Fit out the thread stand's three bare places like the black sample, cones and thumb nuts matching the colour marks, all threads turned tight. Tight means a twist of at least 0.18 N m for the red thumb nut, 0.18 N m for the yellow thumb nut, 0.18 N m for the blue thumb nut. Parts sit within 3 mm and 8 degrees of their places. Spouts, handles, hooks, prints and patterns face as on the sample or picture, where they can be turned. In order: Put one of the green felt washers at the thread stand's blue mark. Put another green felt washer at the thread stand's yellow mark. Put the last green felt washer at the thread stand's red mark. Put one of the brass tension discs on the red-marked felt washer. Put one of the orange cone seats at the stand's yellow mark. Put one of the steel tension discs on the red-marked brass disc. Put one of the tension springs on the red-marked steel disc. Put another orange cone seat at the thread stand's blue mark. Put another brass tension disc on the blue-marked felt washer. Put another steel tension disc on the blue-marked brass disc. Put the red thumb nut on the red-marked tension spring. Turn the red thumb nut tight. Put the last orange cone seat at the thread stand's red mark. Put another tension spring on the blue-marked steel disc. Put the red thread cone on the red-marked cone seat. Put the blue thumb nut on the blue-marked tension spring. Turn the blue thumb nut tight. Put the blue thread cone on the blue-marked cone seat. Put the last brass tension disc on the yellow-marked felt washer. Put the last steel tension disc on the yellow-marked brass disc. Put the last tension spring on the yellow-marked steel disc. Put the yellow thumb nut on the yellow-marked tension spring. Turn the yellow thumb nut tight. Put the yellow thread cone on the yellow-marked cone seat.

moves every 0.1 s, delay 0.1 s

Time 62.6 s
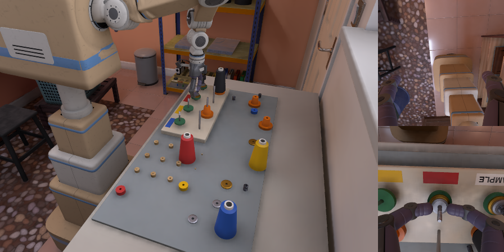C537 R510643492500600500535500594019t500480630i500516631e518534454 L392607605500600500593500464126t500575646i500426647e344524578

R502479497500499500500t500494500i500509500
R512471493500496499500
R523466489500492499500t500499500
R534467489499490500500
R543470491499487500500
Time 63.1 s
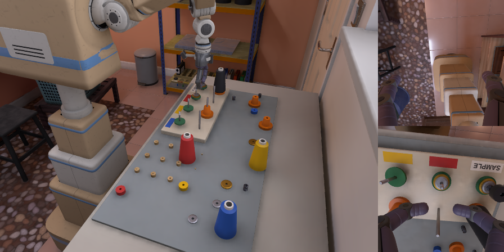C537 R518629489500600500527500596034t500474630i500525631e512523450 L392607605500600500593500464126t500575646i500426647e344524578

R547478498500485500500
R549485506500485500500
R547496516500485499500e511507532
R542508522500486499500e514514540
R530525520500489499500
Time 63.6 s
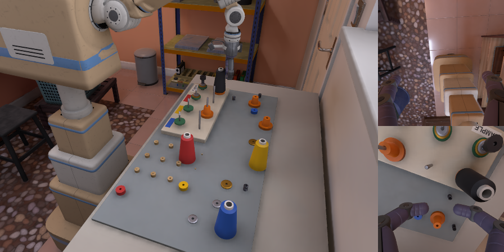C537 R544622493500600500500500600034t500474630i500525631e512519455 L392607605500600500593500464126t500575646i500426647e344524578

R518539514500493499500
R508544506
R501541501
R497531499
R497519499
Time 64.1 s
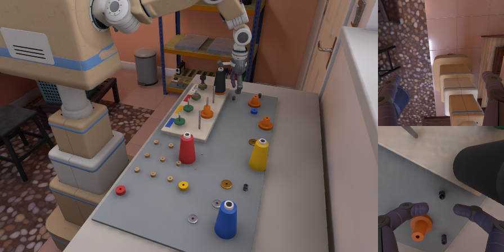C537 R552643498499600499492501600034t500474630i500525631e519534469 L392607605500600500593500464126t500575646i500426647e344524578

R498508499501500499500
R498501499
hold
hold
R499506500t500504500i500496500
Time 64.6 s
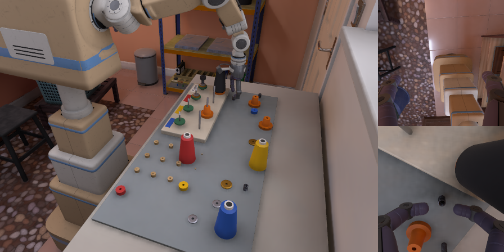C537 R552647498500600500492500600034t500474630i500525631e520537469 L392607605500600500593500464126t500575646i500426647e344524578

R499513501t500504499i500496499
R498513501t500503500i500496500
R498510499t500501499i500498499
R498504499t500501500i500499500
R498500499t500500499i500497499
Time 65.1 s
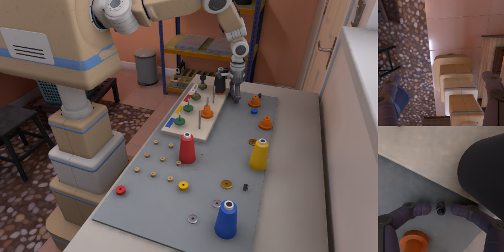C537 R552654498500600500492500600026t500478630i500521630e521542472 L392607605500600500593500464126t500575646i500426647e344524578

Rt500498500i500500501
Rt500500501
Rt500504501i500496501
Ri500495500
Rt500505500i500494500
Rt500504500i500494500
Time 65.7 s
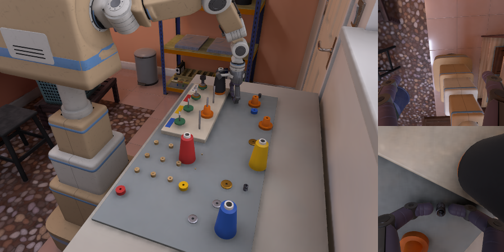C537 R552654498500600500492500600019t500481630i500517631e521542472 L392607605500600500593500464126t500575646i500426647e344524578

Ri500495500
Rt500503500i500494500
Rt500503500i500494500
Rt500499500i500498499
Rt500501498i500496497
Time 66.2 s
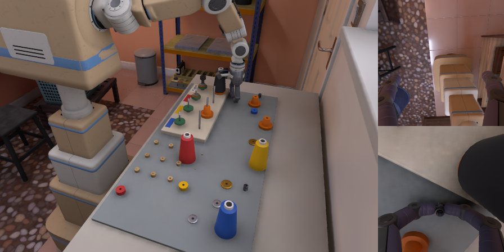C537 R552654498500600500492500600009t500485631i500511632e521542472 L392607605500600500593500464126t500575646i500426647e344524578

Rt500504497i500493495
R499497499t500505497i500493495
R499494499t500506497i500492496
R498489499
R498483500t500505498
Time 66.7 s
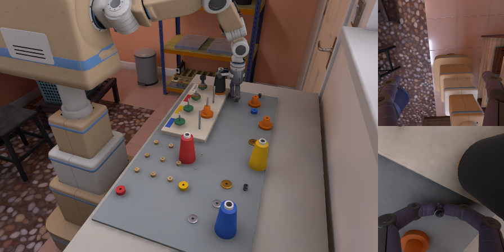C537 R552653498500600500492500600008t500485629i500510630e521542471 L392607605500600500593500464126t500575646i500426647e344524578

R499476500
R498465499
R497456495e492472492
R491455485e489469483
R483459473
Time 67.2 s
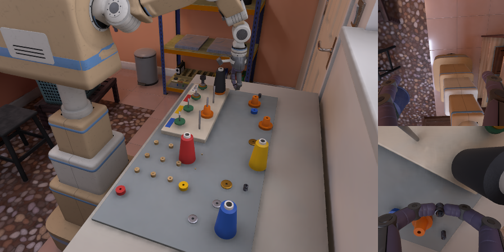C537 R551636497501600501492499600008t500485629i500510630e518532466 L392607605500600500593500464126t500575646i500426647e344524578

R474468465
R466478463
R457487471e481479473
R450494484499501501500e484484483
R448501500e493493494
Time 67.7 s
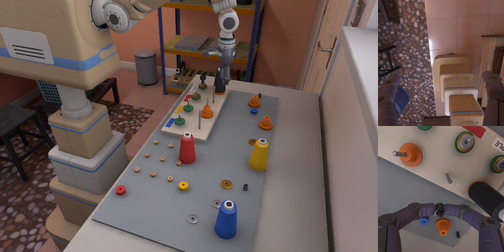C537 R534624481501600501492499600008t500485629i500510630e509517447 L392607605500600500593500464126t500575646i500426647e344524578

R451506513e503502506
R457511521
R468513522
R478514517
R487512509
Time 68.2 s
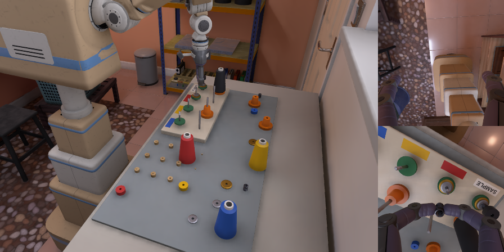C537 R511630491500600500493500600008t500485629i500510630e512521452 L392607605500600500593500464126t500575646i500426647e345524578

R494506503
hold
R498498500
hold
hold
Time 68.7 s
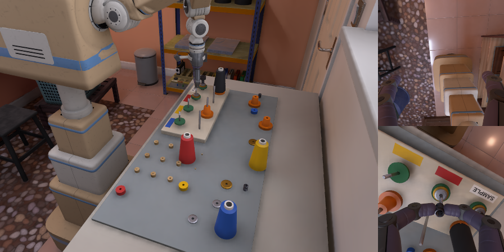C537 R510632492500600500493500600008t500485629i500510630e513523453 L392607605500600500593500464126t500575646i500426647e344524578

R499498500
R498499501
R498500501
R498502500
R499503499
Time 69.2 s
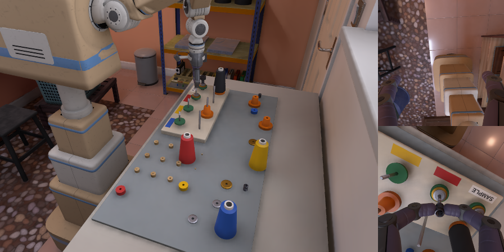C537 R510633492500600500493500600008t500485629i500510630e513523453 L392607605500600500593500464126t500575646i500426647e344524578

R499504499
R499506499
R499508499
R499512499
R498514499
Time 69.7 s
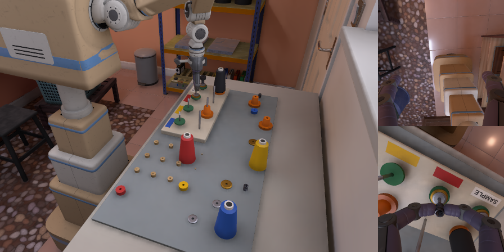C537 R510637492500600500493500600008t500485629i500510630e515526454 L392607605500600500593500464126t500575646i500426647e344524578

R499510499
R499506499
R499502499
hold
hold
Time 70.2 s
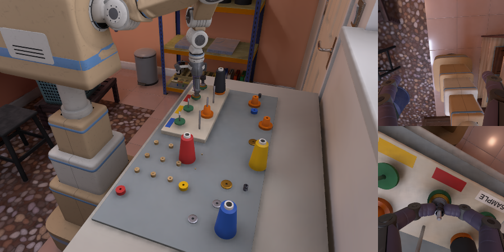C537 R510642492500600500493500600008t500485629i500510630e517532455 L392607605500600500593500464126t500575646i500426647e344524578

Rt500504498i500494497
R498497499t500501499i500498499
Rt500499500i500501500
R499496499t500497500i500503500
R500489499t500495500i500505500
R501480497t500484500i500518499
R507474488t500488500i500516500
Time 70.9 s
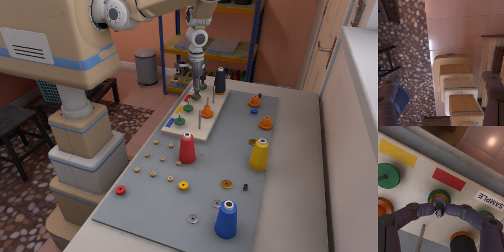C537 R510640492500600500493500600014t500482630i500513631e517530455 L392607605500600500593500464126t500575646i500426647e344524578

R514472479t500493500i500511500
R523475471i500504500e479473480
R529482465t500500501e481479482
R533489465
R536493465
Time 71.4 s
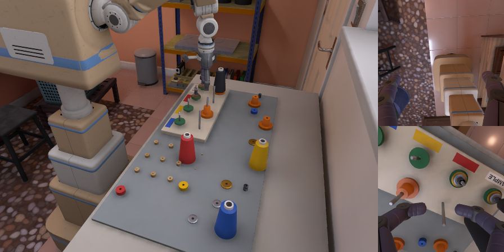C537 R522627478500600501493499600040t500471630i500528631e505515443 L392607605500600500593500464126t500575646i500426647e344524578

R536497468t500501500
R537499470
R540502472
R541504475
R541507477
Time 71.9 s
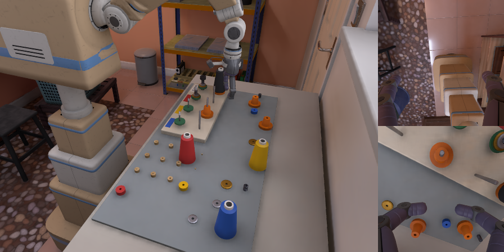C537 R541627463499600501492499600039t500472630i500528631e506517441 L392607605500600500593500464126t500575646i500426647e344524578

R543509479
R543512481500499499500
R542514485
R537517489
R530520491
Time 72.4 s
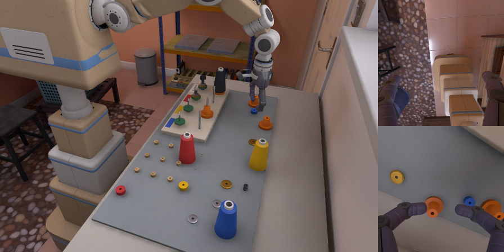C537 R567634452499600501491499600039t500472630i500528631e517537448 L392607605500600500593500464126t500575646i500426647e344524578

R518518494
R508514497
R501507499
hold
hold
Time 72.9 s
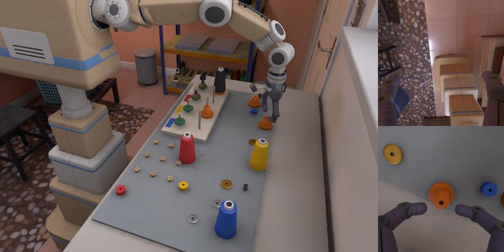C537 R575642450499600500491500600039t500472630i500528631e520546452 L392607605500600500593500464126t500575646i500426647e344524578

hold
hold
hold
R496497500
hold
R496497499
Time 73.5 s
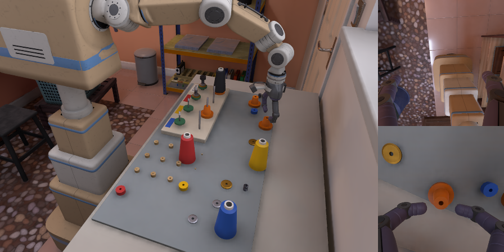C537 R575642450500600500491500600039t500472630i500528631e520546452 L392607605500600500593500464126t500575646i500426647e344524578

hold
hold
hold
R498506499
R498514499
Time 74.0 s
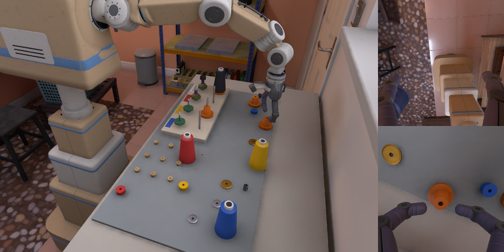C537 R575642450500600500491500600039t500472630i500528631e520546452 L392607605500600500593500464126t500575646i500426647e344524578

R498515499
R498510499500500499500
R497504499
hold
hold
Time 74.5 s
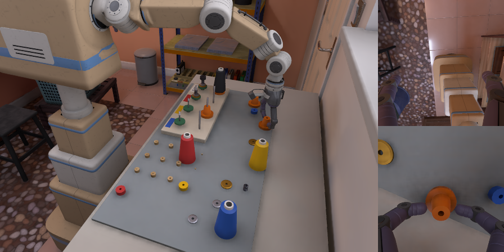C537 R575649450500600500491500600039t500472630i500528631e521551453 L392607605500600500593500464126t500575646i500426647e344524578

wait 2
Rt500505500i500495500
hold
Ri500495500
Rt500503499i500495500
Ri500495500
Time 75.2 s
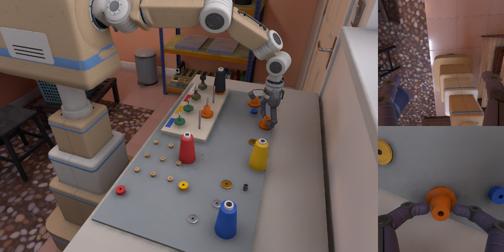C537 R575649450500600500491500600031t500476630i500524630e521551453 L392607605500600500593500464126t500575646i500426647e344524578

Rt500502500i500495500
Rt500503500i500495500
Rt500503500i500499500
Rt500500499i500498499
R497498499t500501498i500495497
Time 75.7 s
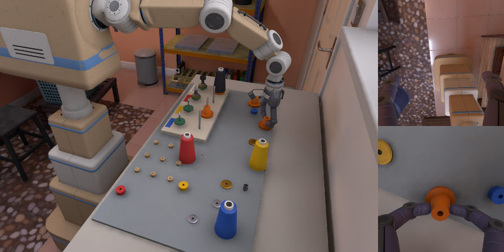C537 R575649450500600500491500600023t500479630i500519631e521551453 L392607605500600500593500464126t500575646i500426647e344524578

Rt500503498i500491496
hold
R497495499t500505498i500492497
R497491499t500506498
R495487500i500492497
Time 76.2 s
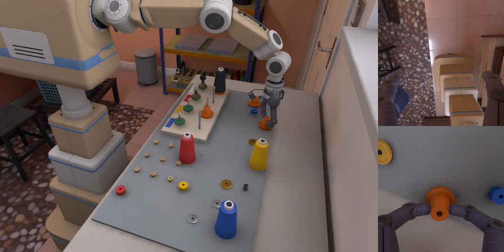C537 R575649450500600500491500600022t500478630i500517630e521551453 L392607605500600500593500464126t500575646i500426647e344524578

R491482501
R483479503e495475493
R473478504e490464489
R464476505499501500500e487462486
R457476504e483463485
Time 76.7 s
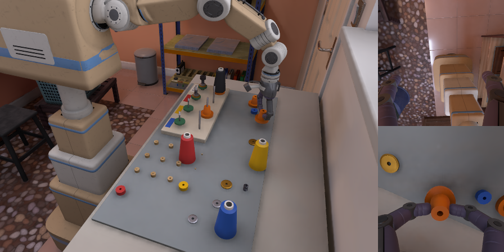C537 R569641452501600500491500600022t500479630i500518631e518539448 L392607605500600500593500464126t500575646i500426647e344524578

R451476502500501501500e479462484
R450476499e476465485
R450477497500501501500e474468486
R449479493500501501500e472470487
R450480490
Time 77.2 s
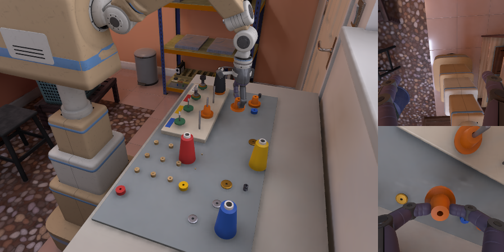C537 R544629452501600500494501600022t500479630i500518631e505518438 L392607605500600500593500464126t500575646i500426647e344524578

R451482485500501501500
R452484482
R459489482
R466493482500500501500e474500474
R475499485e480511469
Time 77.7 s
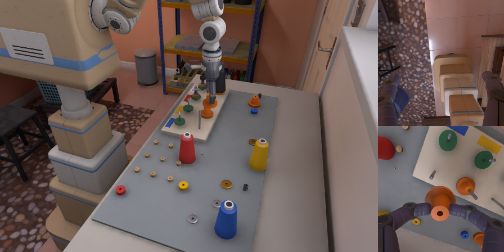C537 R519621445501600500495500600022t500479630i500518631e487505431 L392607605500600500593500464126t500575646i500426647e345524578

R484505490e492511482
R493505495
hold
hold
R498498499
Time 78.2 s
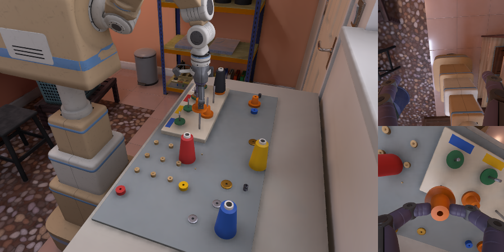C537 R511622441500600500495500600022t500479630i500518631e481508422 L392607605500600500593500464126t500575646i500426647e345524578

R498498499500501500500
R499500499
R501502500
R501503501
R499503500
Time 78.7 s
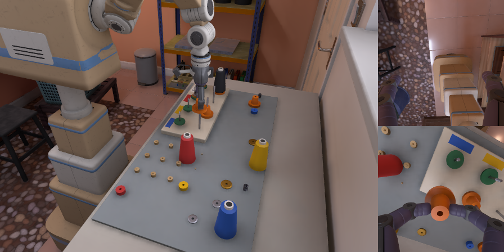C537 R511623441500600500496500600022t500479630i500518631e482509421 L392607605500600500593500464126t500575646i500426647e345524578

R498505499
R498508499
R499513499
R499517500
R499521500
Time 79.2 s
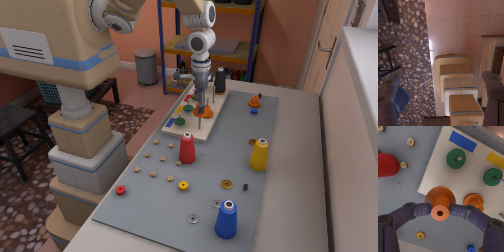C537 R512629441500600500496500600022t500479630i500518631e487514421 L392607605500600500593500464126t500575646i500426647e345524578

R498524499
R498524499
R499522499
R499516499
R498509500
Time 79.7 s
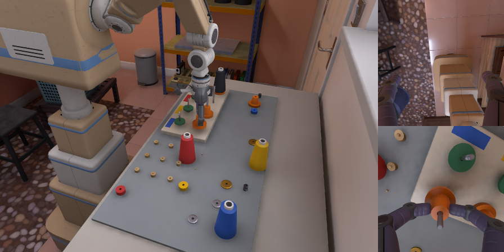C537 R512641441500600500496500600022t500479630i500518631e494522420 L392607605500600500593500464126t500575646i500426647e345524578

R498503500
hold
hold
hold
hold
R500499499
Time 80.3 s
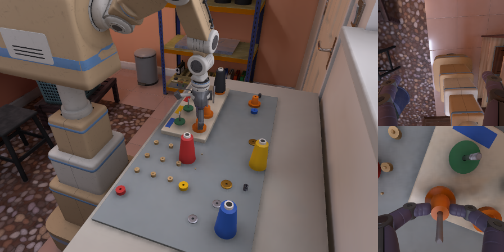C537 R511644441500600500496500600022t500479630i500518631e495524420 L392607605500600500593500464126t500575646i500426647e344524578

hold
R500499499t500505498i500491495
hold
hold
R499498499t500503499i500494498
R499497499t500501500i500499500
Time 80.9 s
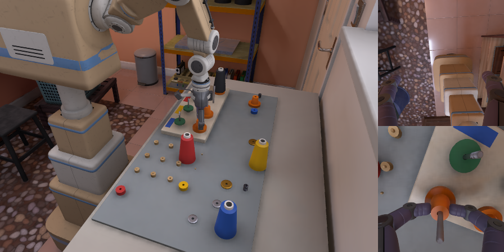C537 R512644441500600500496500600022t500479630i500518631e496524420 L392607605500600500593500464126t500575646i500426647e345524578

Rt500498500i500502500
R500496499t500496500i500504500
R502490500t500492499i500509499
R506485500t500491501i500511500
R519486500500499500500t500494501i500508500
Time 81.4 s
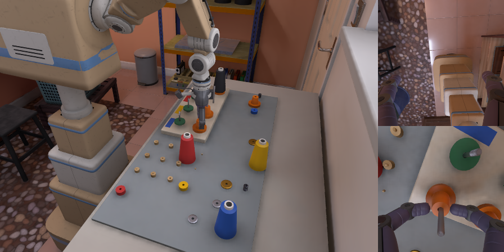C537 R513642441500600500496500600030t500475630i500522631e495523420 L392607605500600500593500464126t500575646i500426647e345524578

R533490501t500498500
R541495501500498500500
R546497501
R547498501500498500500
R546499502
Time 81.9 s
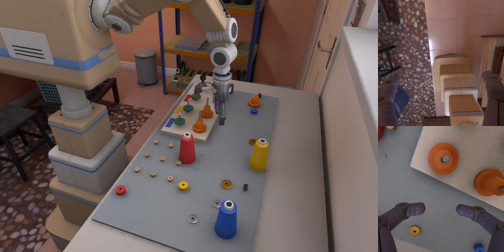C537 R531638441500600500494500600043t500470630i500530631e500524425 L392607605500600500593500464126t500575646i500426647e345524578

R542500501500499499500
R535501500500499499500
R527501500500499499500
R517500500
R507499500
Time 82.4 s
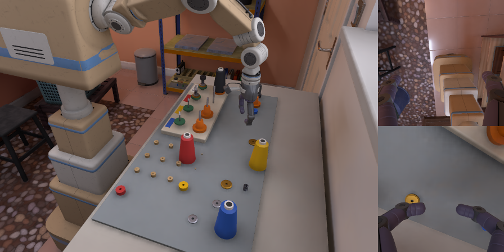C537 R554639442499600500492500600043t500470630i500530631e510533433 L392607605500600500593500464126t500575646i500426647e344524578

hold
hold
hold
B499500499
B492503490
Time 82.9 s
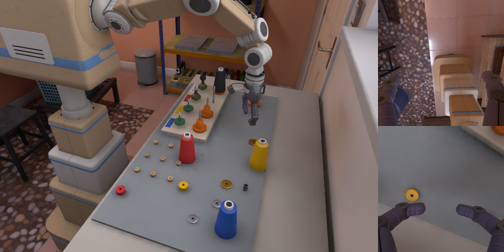C537 R555639442500600500492500600043t500470630i500530631e510534433 L392607605500600500593500464126t500575646i500426647e344524578

B479509473
B466515457
B457520445
B455521442
B458519447
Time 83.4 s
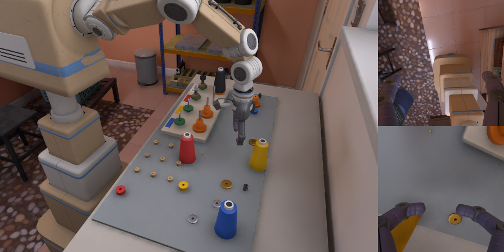C537 R537639411500600500504500600043t500470630i500530631e491533407 L395607593500600500588500453126t500575646i500426647e344524572

B465515456
B479509473
hold
hold
hold
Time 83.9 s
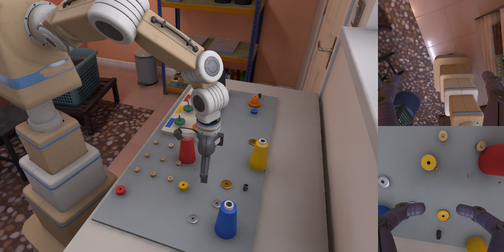C537 R514639379500600500517500599043t500470630i500530631e469534383 L397607578500600501581500441126t500575646i500426647e345524564

hold
hold
hold
hold
hold
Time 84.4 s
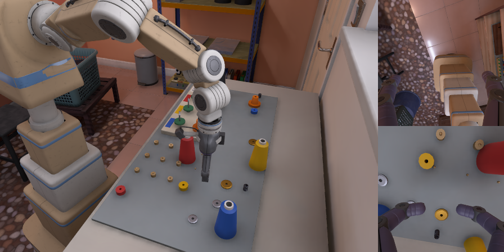C537 R514639380500600500517500599043t500470630i500530631e469533383 L397607579500600500581500442126t500575646i500426647e344524565

hold
hold
R507502499
R517506497500499500500
R527512497
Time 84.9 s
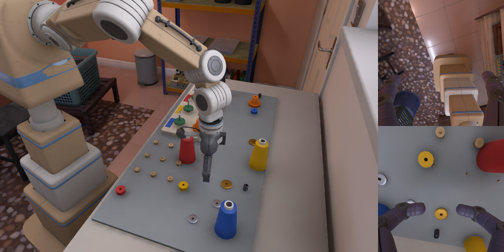C537 R516640380500600500517500599043t500470630i500530631e470535384 L397607579500600500581500442126t500575646i500426647e344524565

R531516496500498499500
R522516497
R511513498
R503507499
hold
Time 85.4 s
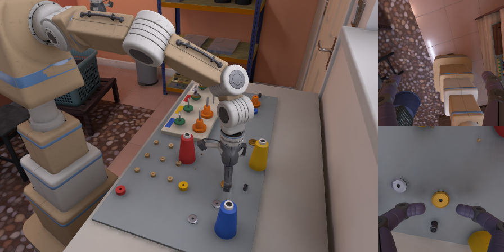C537 R529648379500600500514500599043t500470630i500530631e479551391 L397607579500600500581500442126t500575646i500426647e344524565

hold
hold
hold
hold
R496497499
R495497499
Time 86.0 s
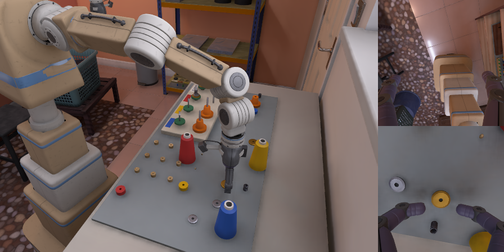C537 R529649379500600500514500599043t500470630i500530631e479552391 L397607579500600500581500442126t500575646i500426647e344524565

R496498500
hold
hold
hold
R497506500
R497512501
